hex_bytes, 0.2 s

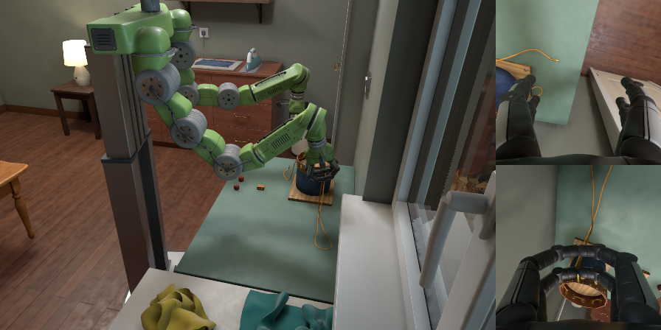R 262 669 1105, 26 95 19, -96 26 1, 0, tips 19 -4 130, 18 5 131, -18 6 130, -18 -9 130. L 213 684 1538, 0 100 -1, 5 1 100, 126, tips 19 73 147, 18 -73 147, -18 -73 146, -18 73 147. Base. Camera 1638, 0 49 87, 100 0 0

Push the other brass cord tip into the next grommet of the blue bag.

7D1812840800800800FFF8008008008008008008008008008008008007B26AA77C84D7E59D525F8007A080280084D80080085980480079F803800800800
